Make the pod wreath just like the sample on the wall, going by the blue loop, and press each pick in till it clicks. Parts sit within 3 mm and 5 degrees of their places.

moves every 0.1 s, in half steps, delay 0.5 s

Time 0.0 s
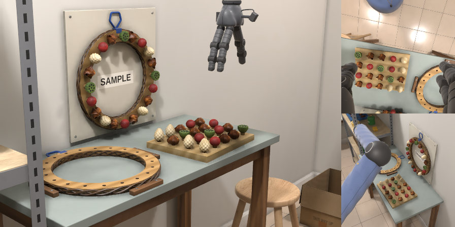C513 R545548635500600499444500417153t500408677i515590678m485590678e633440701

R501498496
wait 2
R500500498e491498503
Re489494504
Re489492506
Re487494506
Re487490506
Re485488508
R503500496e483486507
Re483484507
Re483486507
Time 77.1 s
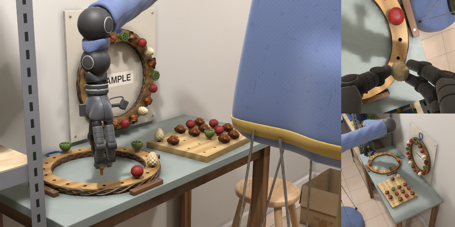C513 R451604564502600495541495409024t500477676i515525678m485523678e503476652

R500522498
R501516496
R501508496
hold
R500498498
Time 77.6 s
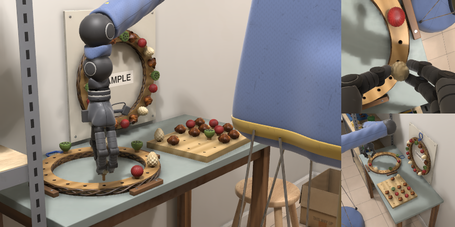C513 R452609565502600495541495409024t500477676i515525678m485523678e503480653

hold
R500500498t500510497i500491498m500490497
R500508498t500504499i500497499m500497499
R500516498t500499500i500501500m500501500
R500514498t500498500i500502500m500502500
Rt500497500i500503500m500503500
Ri500503500m500503500
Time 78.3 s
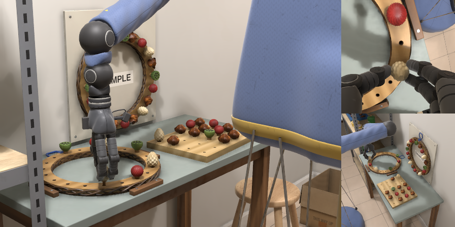C513 R452613565502600495541495409024t500477676i515525678m485523678e502483653

hold
R500496498t500498500i500499500
R500490498t500498500i500499500
R500470498t500498500
R498452502
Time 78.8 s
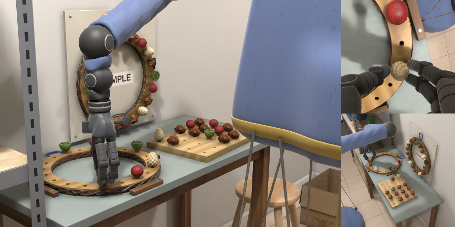C513 R452616565502600495541495409030t500474677i515527678m485525678e502485652

R492454515
R487470528
R488488526
R494500515
R497512504
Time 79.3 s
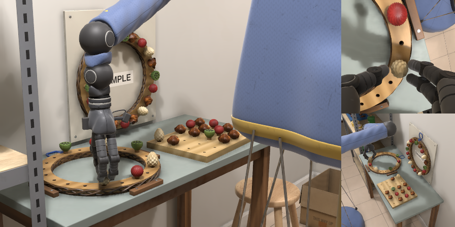C513 R452612565502600495541495409034t500471677i515528678m485528678e503483653

R500518500
R500514498
Ri500501501m500501501
hold
Rm500502501
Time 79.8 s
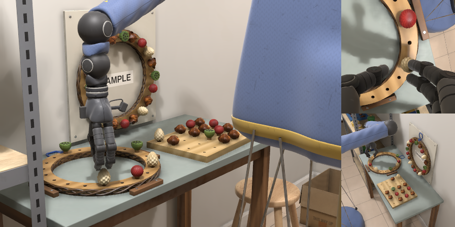C513 R450608570502600495541494409035t500471677i515528678m485528678e505479656

R500506500t500499500i500502501
R504484511502502502500i500502502m500503502
R512462526504504503500
R525460557504510501500m500501500
R537474583502516500500i500499499m500499499
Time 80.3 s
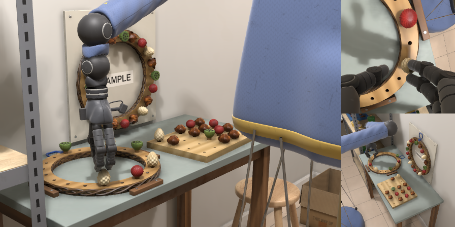C513 R450608570503600494541493409034t500471677i515527677m485527677e505480656

R546490607500522500500e582492584
R549496621500526500500e595492588
R551498624502530500500e600496585
R553498626502532498500e603500579
R551494624502534498500e602498571
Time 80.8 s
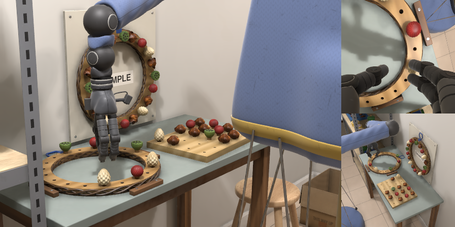C513 R453603579502600495536495407038t500470677i515530679m485530679e510476662

R551498624502534498500e607500568
R551498624502534500500e608500560
R553498626502532500500e609500554
R553498624502530498500e606502547
R550498619502528498500e595502538
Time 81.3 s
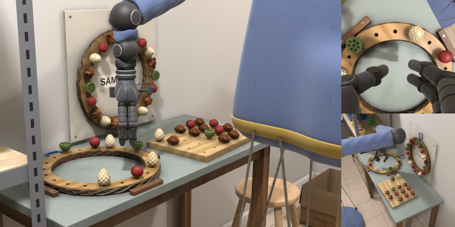C513 R466602612500600495511495401037t500470677i515528678m485529678e535474683

R544500606502524498500e588502532
R536498591502518500500e575500524
R527506569502512500500
R520510550502506498500
R510506524
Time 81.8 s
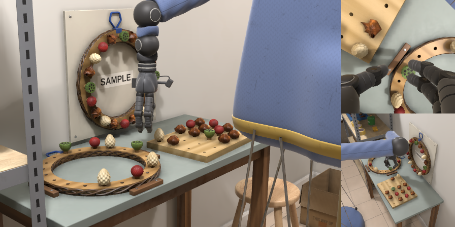C513 R480602645499600496482496402037t500470677i515528678m485529678e564474699

R503500507502502500500
hold
hold
R503514494
R503534494
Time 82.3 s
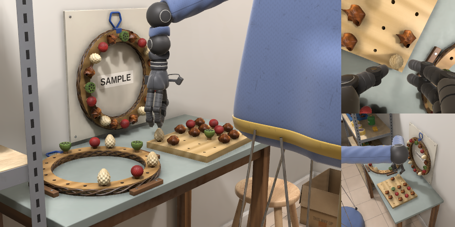C513 R488604665499600497470497405037t500470677i515528678m485529678e581475704

R503548494
R501548496
R500536498
R501522496
R500508498500500500500
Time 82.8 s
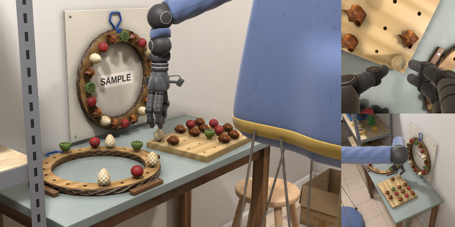C513 R489606665499600497469497405037t500470677i515528678m485529678e582476704

hold
hold
hold
Rt500506500i500495500m500495500
hold
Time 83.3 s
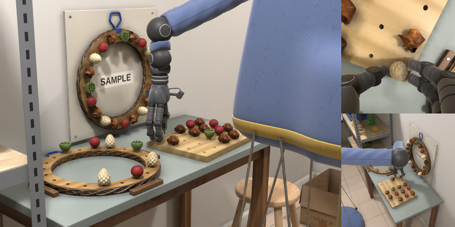C513 R489616665499600497469497405037t500470677i515528678m485529678e580483704

Rt500506500i500495500m500495500
Rt500501500i500499500m500495500
Rt500502500m500499500
R501498496t500505498i500497499m500498499
Rt500508497i500495498m500496498
Rt500508497i500494498m500495498
hold
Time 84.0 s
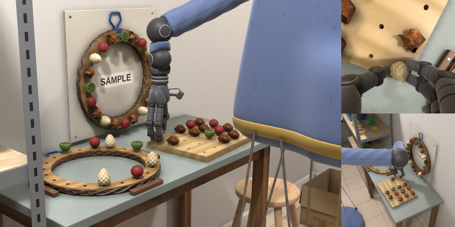C513 R489616665499600497469497405028t500474677i515525678m485525678e580483704

hold
R500488498t500511497i500491498m500492498
R500480498t500514495i500488497m500489497
R500474498t500515495i500488496
R500472498i500487496m500488496
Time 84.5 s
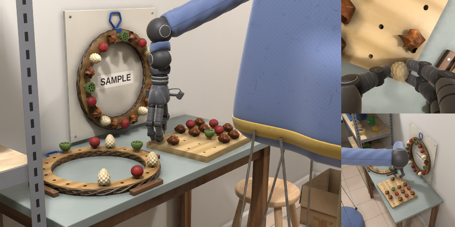C513 R489616665499600497469497405026t500476676i515525678m485524678e580483704

R500468498
R499462496
R494450489
R481442481e485468494
R453452462e452472484
R428468442e421488475
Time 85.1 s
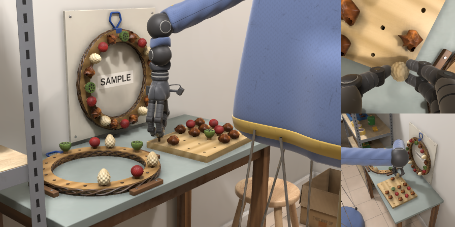C513 R489612665499600497469497405025t500477676i515524678m485523678e581481705

R407484424498500500500e398502465
R398492417e389508458
R396498415498500500500e390516454
R398498415e391516448
R398498415e394512442
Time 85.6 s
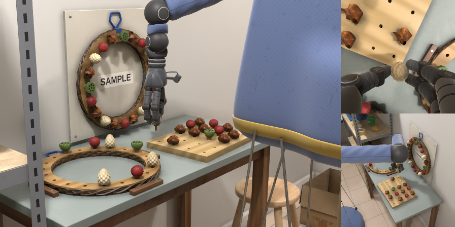C513 R484600662499600497469497405025t500477676i515524678m485523678e577474703

R396496415498500502500e397510437
R396498415
R396496416
R396498415
R398498415498500502500e410514419
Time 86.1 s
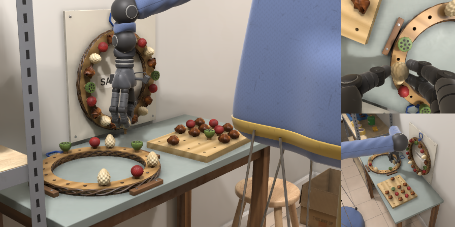C513 R458599641500600495469496405025t500477676i515524678m485523678e549475692

R398498415e413512413
R402496419e417514410
R412502427e427518413
R427506440500500502500e441516424
R452522458
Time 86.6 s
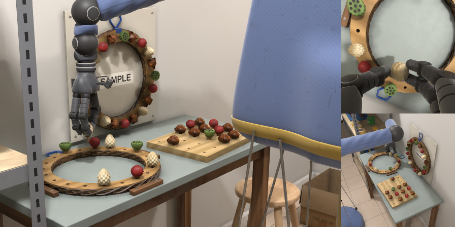C513 R430599619500600494469494405025t500477676i515524678m485523678e521478673

R474530476
R491522491
R498508498
hold
hold
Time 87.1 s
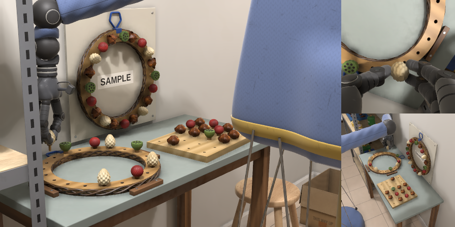C513 R406600600500600492469493405025t500477676i515524678m485523678e501481650

R505512497
R507526493
R507534495
R505528497
R502522498
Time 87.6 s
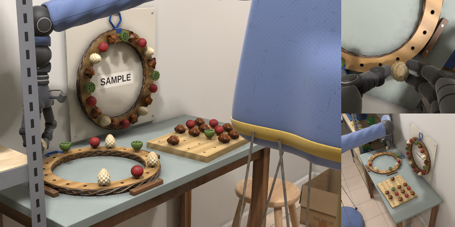C513 R402604597500600492469493405025t500477676i515524678m485523678e498484646

R500516498
hold
hold
hold
R500508498t500507498i500493498m500494498
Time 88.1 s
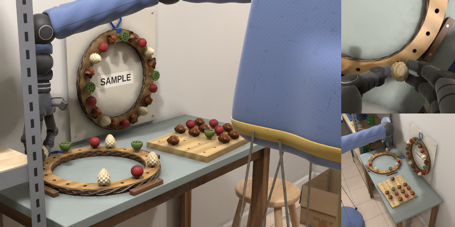C513 R403611596499600492469493405025t500477676i515524678m485523678e498488646

R500516498t500501500i500499500m500499500
R501514496t500499500i500502500m500502500
R501506496t500498500i500503500m500503500
R502500498t500497500i500504500m500504500
hold
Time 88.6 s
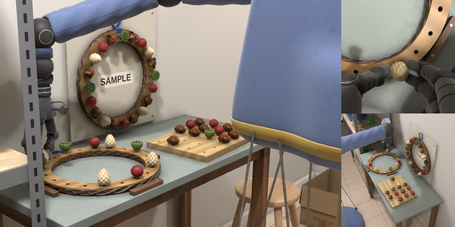C513 R403613596499600492469493405025t500477676i515524678m485523678e497490646

R500496498t500498500i500501500m500501500
R500490498t500498500
R502468498
R504450503
R507454517e506468513
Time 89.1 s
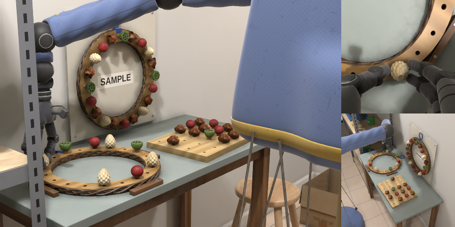C513 R403616596499600492469493405032t500473677i515528678m485527678e497492645

R511470530e511478518
R512488526
R508502513
R503510505
R500516500
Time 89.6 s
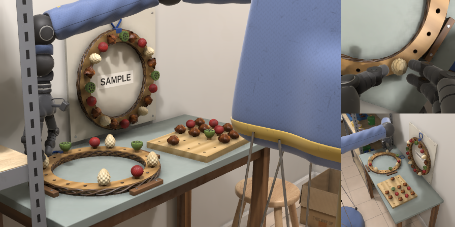C513 R404609597499600492469493405035t500471677i515529678m485528678e498489647

R500514498
hold
Rm500502501
hold
R504504499t500497500i500503501m500505501
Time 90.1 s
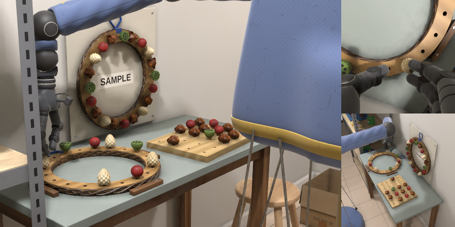C513 R405608602499600492469492405035t500471677i515528678m485527678e501486650

R514482504m500505501
R528460513i500503500m500505501
R556458527i500501500
R585474540502498500500m500499500
R607490556e577484585
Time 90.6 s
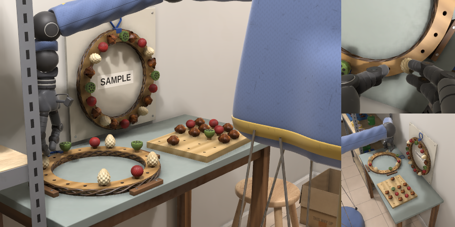C513 R405609602499600491469491405035t500470677i515528678m485527677e501487651

R616494561500496498500
R621498564500496498500i500499500
R621498564
R621500564502498498500e597490574
R622498562502496498500e600488569
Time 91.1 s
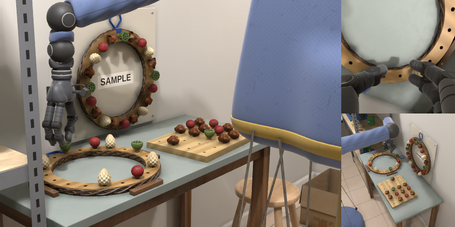C513 R419602609498600493470493405042t500468677i515531678m485532678e510482661

R622498562e607490566
R622502562501496496500e608496560
R619498564500496498500e611494552
R620498562502496498500e616496549
R620496562e624496546
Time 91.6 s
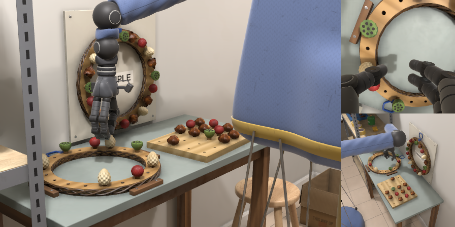C513 R451602626498600494472494404041t500468677i515530678m485531678e535479684

R620498562500496498500e624496538
R620498562500496498500e630498533
R619498564502498498500e633498527
R620498562502498498500e635500520
R616496559
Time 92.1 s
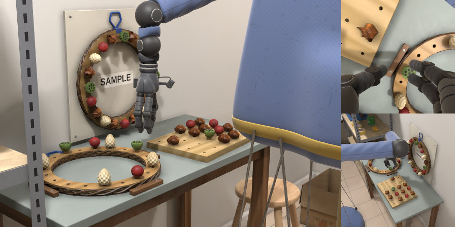C513 R483602643498600496476495403041t500468677i515530678m485531678e566476700

R605500551500498498500
R588500544502498498500
R565506535
R547510524e553508496
R525508510e529502499
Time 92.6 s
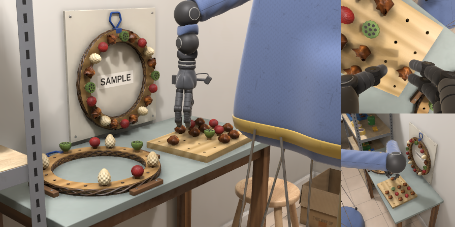C513 R515602661499600496478496403041t500468677i515530678m485531678e601474708

hold
R500496498
hold
R500500498e508512499
R500516500
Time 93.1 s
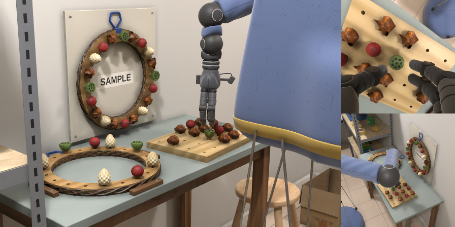C513 R534604671499600497479497402041t500468677i515530678m485531678e627477708

R502530500
R500534500
R500534498
R498526498
R500516498
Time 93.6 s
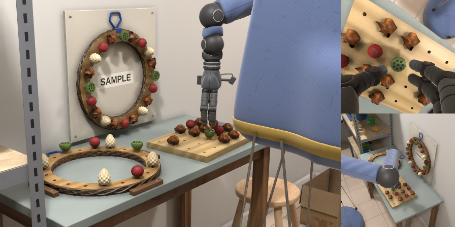C513 R534605671499600497479497402041t500468677i515530678m485531678e628477708

R501508496
hold
hold
R500496498
hold
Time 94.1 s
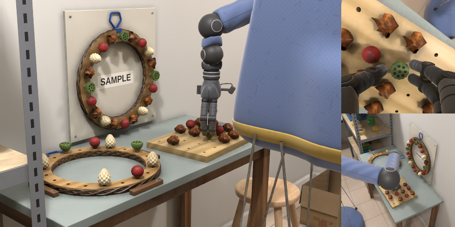C513 R534614671499600497479497402041t500468677i515530678m485531678e626482708

hold
Rt500506500i500495500m500494500
hold
Rt500506500i500495500m500494500
Rt500506500i500495500m500494500
Rt500501500i500495500m500499500
Rt500506498i500496499m500495498
Rt500514494i500490496m500489496
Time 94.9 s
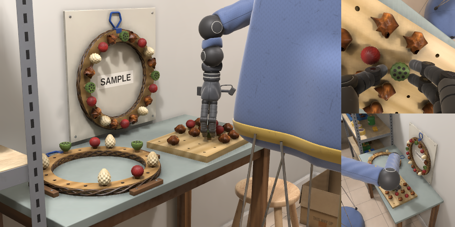C513 R534614671499600497479497402038t500469677i515529678m485529678e626483708

Rt500522491i500485494m500483494
Rt500517494i500488496m500486496
hold
hold
R498488498
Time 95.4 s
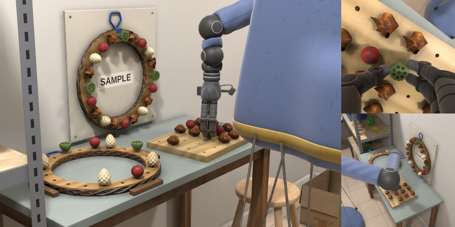C513 R534614671499600497479497402029t500473677i515524679m485525679e626483708

R498480498
R501474496
R501472496e510482500
R500468498
R498462498
R493450493
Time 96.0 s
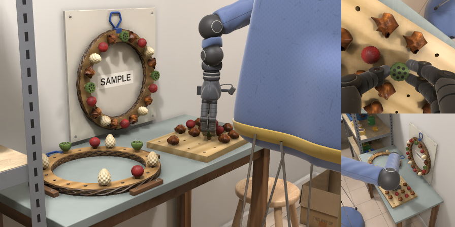C513 R534613671499600497479497402027t500475676i515524678m485525678e626483708

R480440483
R456450460
R429468440t500518493i500486495m500484494e411478502
R409484425t500516494i500488496m500486495e375484496
R398492415e365492493
